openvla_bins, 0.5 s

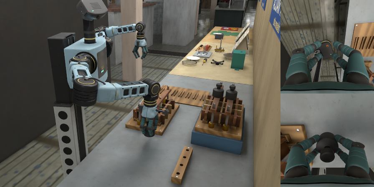R 45 174 1183, 0 92 40, -39 37 -85, 33, tips 19 -24 130, 19 25 130, -19 26 130, -19 -26 131. L 1 -279 1862, 0 92 40, 89 19 -42, 28, tips 18 22 131, 19 -22 131, -19 -22 131, -19 21 131. Base. Camera 693, 0 -92 -39

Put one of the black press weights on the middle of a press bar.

143 38 144 128 128 128 43 128 128 128 128 128 128 128 128 128 128 128 128 128 128 128 128 128 128 64 128 128 128 128 128 128 128 128 128 128 128 128 128 128 128
